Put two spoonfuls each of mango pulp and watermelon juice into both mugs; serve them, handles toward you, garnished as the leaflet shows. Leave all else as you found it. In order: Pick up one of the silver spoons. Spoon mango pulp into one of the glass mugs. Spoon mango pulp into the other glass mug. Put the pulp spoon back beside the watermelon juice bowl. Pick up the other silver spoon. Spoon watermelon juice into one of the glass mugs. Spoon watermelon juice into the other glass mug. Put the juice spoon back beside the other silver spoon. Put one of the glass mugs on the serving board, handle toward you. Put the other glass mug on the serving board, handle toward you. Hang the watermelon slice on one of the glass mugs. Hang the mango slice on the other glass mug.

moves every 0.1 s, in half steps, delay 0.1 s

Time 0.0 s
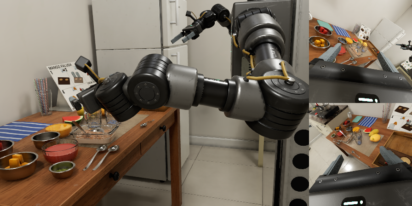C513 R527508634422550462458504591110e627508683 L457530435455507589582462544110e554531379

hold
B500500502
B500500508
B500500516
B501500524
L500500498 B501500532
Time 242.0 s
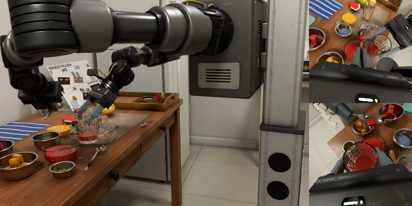C513 R434565485437564456442500582081e499519576 L416551473500564577600499501006e455491370

hold
hold
hold
hold
hold
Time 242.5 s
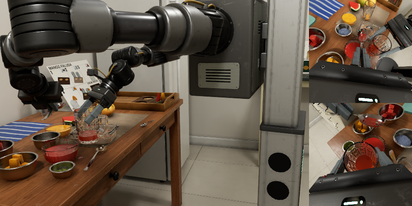C513 R434565485437564456442500582081e499519576 L416551472500564577600499501006e455491370

hold
hold
hold
hold
hold
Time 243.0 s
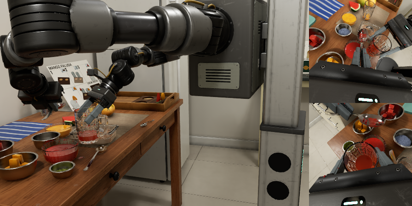C513 R434565485437564456442500582081e499519576 L416551472500564577600499501006e455491370

hold
hold
hold
hold
hold
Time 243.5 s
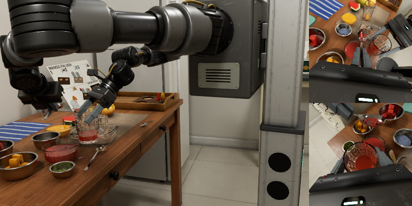C513 R434565485437564456442500582081e499519576 L416551472500564577600499501006e455491370

hold
hold
hold
hold
hold
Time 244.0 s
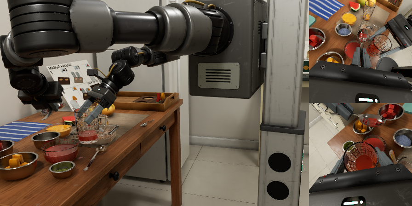C513 R434565485437564456442500582081e499519576 L416551472500564577600499501006e455491370

hold
hold
hold
hold
R485496501
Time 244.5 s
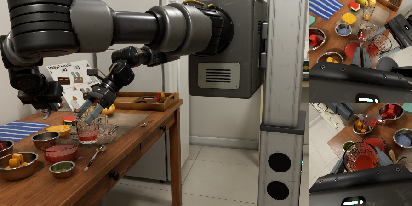C513 R434565485437564456442500582081e499519576 L416551472500564577600499501006e455491370

R465496500
R445496499
R434498499
R428496500
R431496498 L502498500498500500500
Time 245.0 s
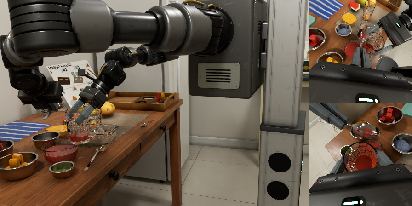C513 R424565485438564456442500582081e497518571 L416551472500564577600499501006e455491370

R443494499 L504492501490496489500
R459496501 L504486501482492479500
R479496503 L505482503476488472500
L505482503473488467500
L505482505471488467500
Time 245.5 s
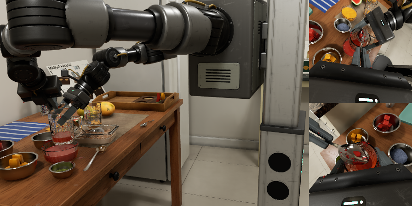C513 R411565484438565456442500582081e495515563 L416550472503570572599491505006e452488374

L503480505471488467500
L503480505471488467500
L503482505473488467500e472456567
L501482506473488467500
L501482506472488469500
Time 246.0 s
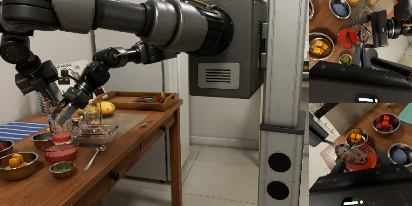C513 R411565484438564456442500582081e495515563 L417545473520582553590463522006e445478388

L501484506470488468500
L498484508471488467500
L496486507474490469500
R500498500 L498488508477490474500
L499492506485494484500
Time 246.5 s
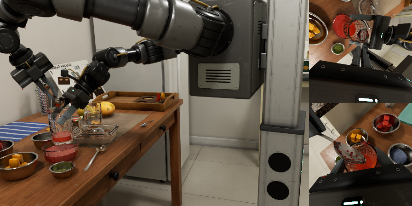C513 R411565484438564456442500582081e495515563 L416541475539584536574448542006e439470409

hold
L502498499
hold
hold
hold
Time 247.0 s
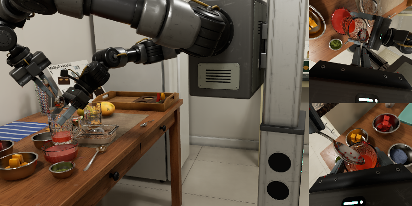C513 R411565484438564456442500582081e495515563 L416540475544584532569445547006e438468416

hold
R528496502
R557498501
R583498503
R594498503 L502502500501502502500
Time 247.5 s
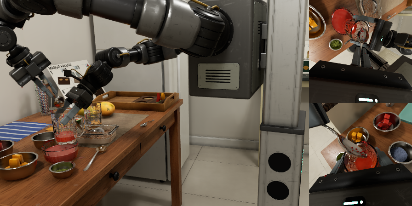C513 R416565484437564456442500582081e496516566 L416540475544584532569445547006e438468416

R585498504 L500520500507510516500
R569500502 L497540497515518532500
R539498499 L495556497522526546500
R517498498 L493566496527532553500
L492572498528534558500
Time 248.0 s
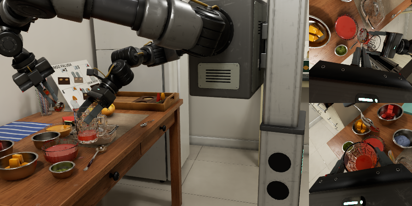C513 R433565485437564456442500582081e499519576 L415547475532588535583456534006e439472407

L490574500528532558500
L489586504525530553500
L489596504522526546500e510560459
L491598504514516528500
L493590504
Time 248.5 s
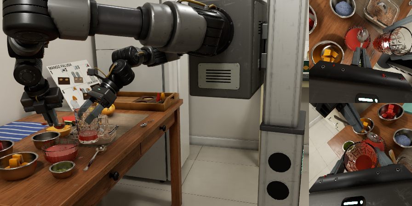C513 R434565485437564456442500582081e499519576 L413567476503587548600494504006e442485392

L496574507499502504500
L500556508
L500538508498500501500
L501530506
L501524506498500500500
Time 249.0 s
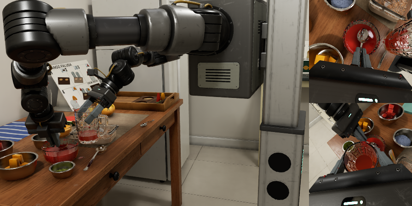C513 R434565485438564456442500582081e499519576 L412584477500587550600500501006e440494395

L503522505
L501512504
hold
hold
L502494499508500500500
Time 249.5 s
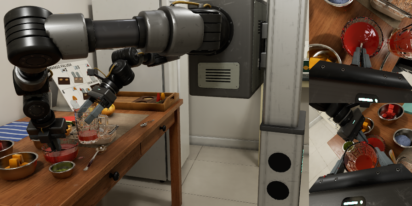C513 R434565485438564456442500582081e499519576 L412589479500587549600500501006e439496397

L503476497548498499500
L502450490582498501500
L500416482567498501500
L503392486530500503500e537476439
L508388500501502502500
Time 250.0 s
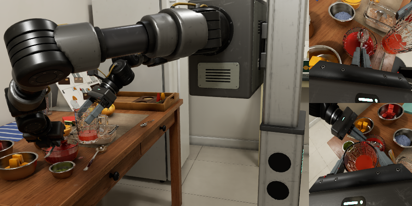C513 R434565485438564456442500582081e499519576 L412581477500564577600499501006e448503380

L513400499492502500500
L514410491
L512422482496500499500
L512440482
L511452488
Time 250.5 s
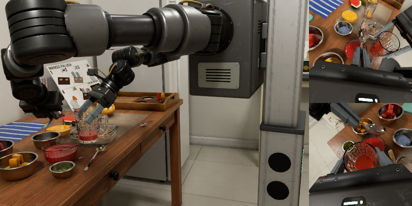C513 R434565485437564456442500582081e499519576 L414557475499564576600500501006e453493373

L509472496
hold
hold
hold
L500500500
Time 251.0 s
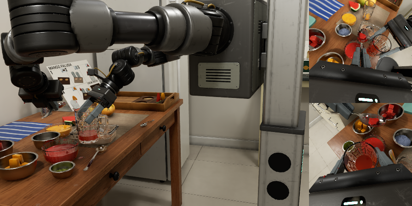C513 R434565485437564456442500582081e499519576 L416551473500565576600500501006e455491371

hold
hold
hold
hold
hold
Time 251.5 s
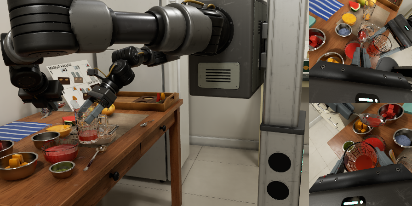C513 R434565485437564456442500582081e499519576 L416551473500565576600500501006e455491371

hold
hold
hold
hold
hold
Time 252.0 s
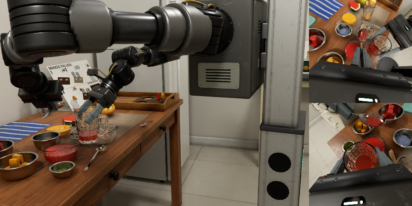C513 R434565485437564456442500582081e499519576 L416551473500565576600500501006e455491371

hold
hold
hold
hold
hold
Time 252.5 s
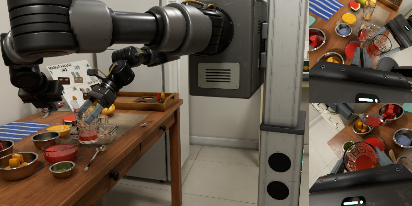C513 R434565485437564456442500582081e499519576 L416551473500565576600500501006e455491371

hold
hold
R484498500
R465498500
R445498499
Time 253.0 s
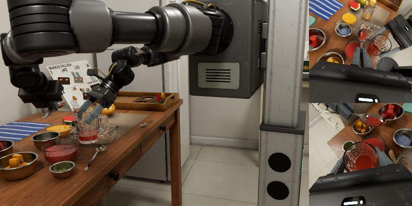C513 R433565485437564456442500582081e499519575 L416551473500565576600500501006e455491371

R434496499
R430496502500500502500
R432494501 L502498500499500498500
R444496501 L504492501490496489500
R459494501 L504486501482492479500
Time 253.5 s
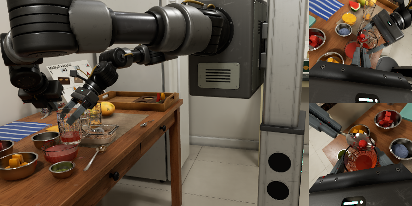C513 R417565485438564455442500581081e496517568 L416551473500565576600499501006e455491371

R477496503 L503482503476488472500
L505484503473488467500e470456548
L505482505473488467500
L503482503473488467500
L503482503473486467500
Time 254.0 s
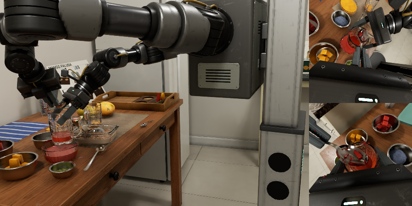C513 R411565485437564456442500582081e495515564 L417547474511577563597477512006e449483380

L501482504473486467500
L501482506472488469500
L500482508472488469500
L500482508473488467500
L500486508473488467500
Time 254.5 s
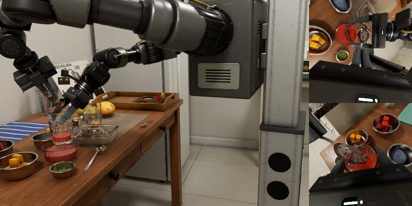C513 R411565485437564456442500582081e495515564 L417543474525584548586458528006e442475396

L499486506474490469500
L499488506477490474500
L499492506485494484500
hold
hold
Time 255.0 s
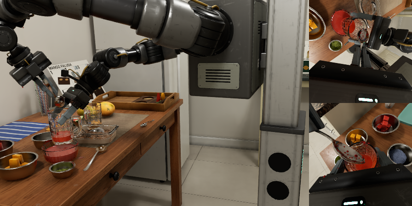C513 R411565485437564456442500582081e495515564 L416540476544584533569445547006e438469415

hold
hold
hold
L502498500
hold
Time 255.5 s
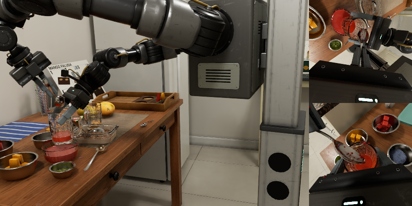C513 R411565485437564456442500582081e495515564 L416540476544584533569445547006e437469416

hold
hold
R525496500
R551494500
R580490500
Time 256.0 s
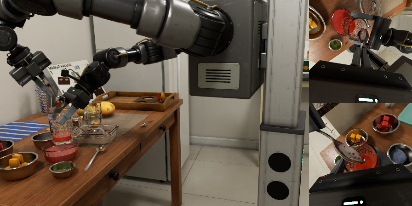C513 R412565485437564456442500582081e495515564 L416540476544584533569445547006e437469416

R592488501
R600490501
R602490503500502498500
R599490517500506498500
R592488536500510500500 L500502500501500502500
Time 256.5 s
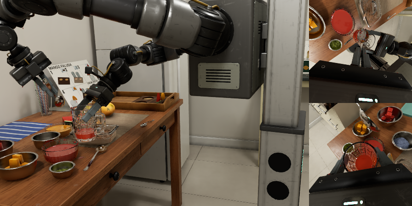C513 R434563485437564456443500582081e499518576 L416540476544584533569445547006e437469416

R581490566500518500500 L500516500507508514500
R570492588500524500500 L500534498512516527500
R560492604500528500500 L497546495518522537500
R555492609500530500500 L495550495521524542500
R545494615500532500500e517448551 L495552497521526544500
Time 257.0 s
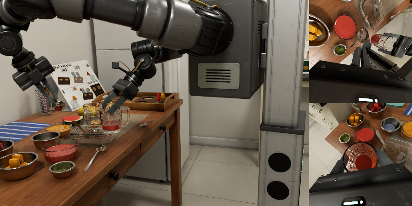C513 R453561502431564466456500590081e503517589 L416546476534587535581454536006e438472408

R534496617500534500500e510414543 L494552499521524544500
R522498624500534500500e518406547 L494554499521524544500
R512498626500532500500e527416551 L492552498521524544500
R499502627502532500500e537440554 L492550498520524539500e517536453
R487502626502532500500e544468558 L494542499517520535500e515528462
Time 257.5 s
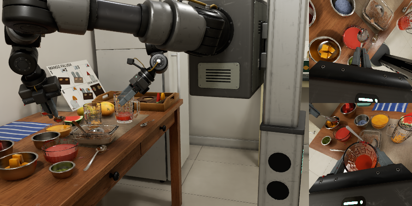C513 R461561530425564485481500598081e509500601 L414559475509589545598484511006e442481393

R479502626500532500500e552494566 L496524499510512521500
R477506624500530500500e558520569
R475506624500530500500
R476508620500528500500
R478512612500526500500
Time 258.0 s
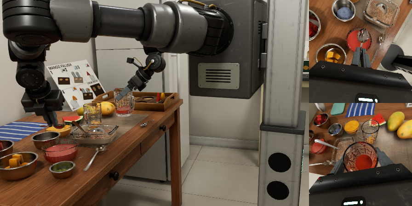C513 R456562561424564506507500600081e521499617 L413565475500586551600499501006e444485388

R480520602500520500500
R482530586500514500500
R483538574500510500500
R486544558
R489548549
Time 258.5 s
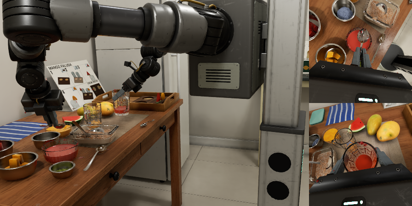C513 R450569585426564518523500597081e534506626 L413565475500586551600499501006e444485388

R492542533e528528513
R495534521e515518506
R498524508e506510501
R500522502
R500512498
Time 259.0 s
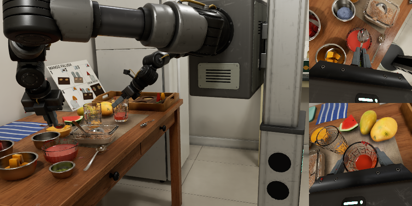C513 R448579593426564519524500597081e540513629 L413565475500586551600499501006e444485388

hold
hold
hold
hold
hold
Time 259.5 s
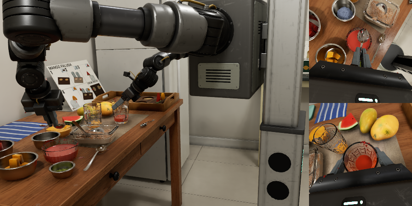C513 R448581593426564518524500597081e540514629 L413565475500586551600499501006e444485388

R501498496
hold
hold
hold
hold
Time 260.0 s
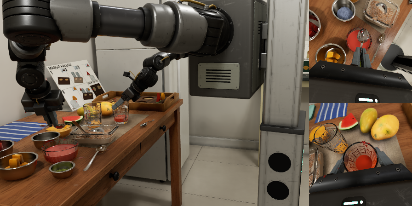C513 R448581593426564518524500597081e540514629 L413565475500586551600499501006e444485388

hold
hold
R500500500500500502523
R502498500
R515482497
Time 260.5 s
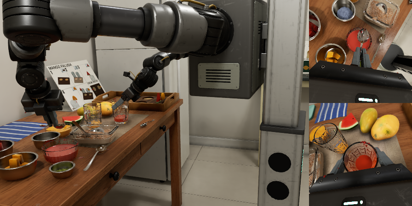C513 R448581593426564518524500597081e540514629 L413565475500586551600499501006e444485388

R528464494
R537450492
R540444489
R532442477500508498500
R520446466500516498500e423438459
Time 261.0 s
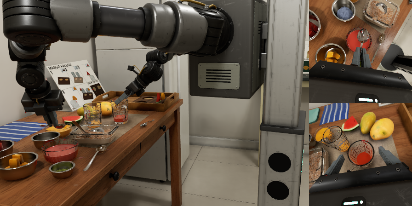C513 R454572591425564518524500597104e543509631 L413565475500586551600499501006e444485388

R495456452500526500500e373430419
R476466445500532500500e351420381
R461472439500538500500e342396340
R450478441502542499500e360388315
R440486447504540499500e394410321
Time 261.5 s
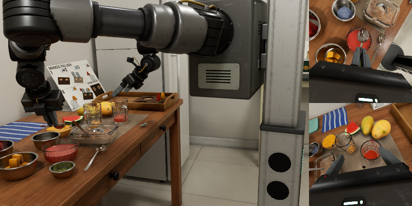C513 R453562579430564532543502590104e516492610 L413565475500586551600499501006e444485388

R436504458502534499500e427448347
R435516472500526500500e452476382
R432524484500520500500e466502410
R435528489500516500500e473526432
R443526489500514500500
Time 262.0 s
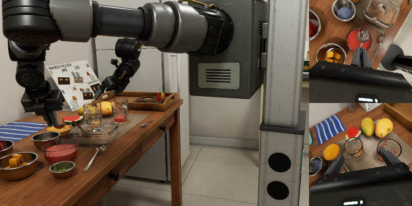C513 R438564570442564550565500576104e498479577 L413565475500586551600499501006e444485388

R457520490500510500500
R479510495
hold
hold
R500500500500500502500
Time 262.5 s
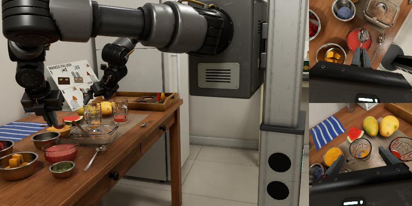C513 R429568569446564554570500571104e495485568 L413565475500586551600499501006e444485388

hold
hold
R492510506
R482522516
R474530523
